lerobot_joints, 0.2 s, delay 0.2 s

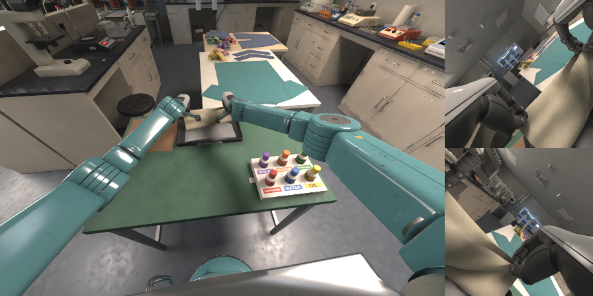R joints 80 14 -90 51 8 -35 79, 772 -116 900, 51 -1 -86, 86 9 51, 1, tips 16 40 123, 21 53 125, 4 60 124. L joints 66 4 -48 52 4 -44 40, 754 72 906, 41 -1 -91, -91 12 -41, 0, tips 12 -43 122, 19 -49 125, 4 -56 124. Torso joints 284. Base. Head -8 50. Camera 154 -11 1335, 64 -9 -77, -14 -99 0
{"right_j1.pos": 80.2, "right_j2.pos": 13.8, "right_j3.pos": -89.8, "right_j4.pos": 51.2, "right_j5.pos": 7.6, "right_j6.pos": -34.9, "right_j7.pos": 79.4, "right_grip.pos": 1, "right_thumb_x.pos": 15.7, "right_thumb_y.pos": 40.4, "right_thumb_z.pos": 122.6, "right_index_x.pos": 21.0, "right_index_y.pos": 53.5, "right_index_z.pos": 124.6, "right_middle_x.pos": 4.5, "right_middle_y.pos": 59.7, "right_middle_z.pos": 123.8, "left_j1.pos": 66.0, "left_j2.pos": 3.6, "left_j3.pos": -48.1, "left_j4.pos": 51.9, "left_j5.pos": 4.1, "left_j6.pos": -43.8, "left_j7.pos": 40.1, "left_grip.pos": 0, "left_thumb_x.pos": 12.2, "left_thumb_y.pos": -43.0, "left_thumb_z.pos": 122.3, "left_index_x.pos": 19.0, "left_index_y.pos": -49.0, "left_index_z.pos": 125.1, "left_middle_x.pos": 4.2, "left_middle_y.pos": -56.1, "left_middle_z.pos": 123.7, "t1.pos": 284.1, "forward.pos": 0.0, "left.pos": 0.0, "turn_left.pos": 0.0, "pan.pos": -8.0, "tilt.pos": 50.0}

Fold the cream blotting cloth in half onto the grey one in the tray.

{"right_j1.pos": 80.4, "right_j2.pos": 15.0, "right_j3.pos": -91.3, "right_j4.pos": 53.8, "right_j5.pos": 7.0, "right_j6.pos": -36.2, "right_j7.pos": 81.4, "right_grip.pos": 0, "right_thumb_x.pos": 17.2, "right_thumb_y.pos": 51.6, "right_thumb_z.pos": 118.7, "right_index_x.pos": 19.8, "right_index_y.pos": 43.9, "right_index_z.pos": 120.6, "right_middle_x.pos": 4.5, "right_middle_y.pos": 58.6, "right_middle_z.pos": 123.4, "left_j1.pos": 69.3, "left_j2.pos": -0.5, "left_j3.pos": -48.0, "left_j4.pos": 39.5, "left_j5.pos": 3.4, "left_j6.pos": -36.1, "left_j7.pos": 40.1, "left_grip.pos": 0, "left_thumb_x.pos": 17.0, "left_thumb_y.pos": -54.8, "left_thumb_z.pos": 117.9, "left_index_x.pos": 19.6, "left_index_y.pos": -38.0, "left_index_z.pos": 120.7, "left_middle_x.pos": 4.4, "left_middle_y.pos": -53.8, "left_middle_z.pos": 122.7, "t1.pos": 283.1, "forward.pos": 0.0, "left.pos": 0.0, "turn_left.pos": 0.0, "pan.pos": -8.1, "tilt.pos": 50.0}
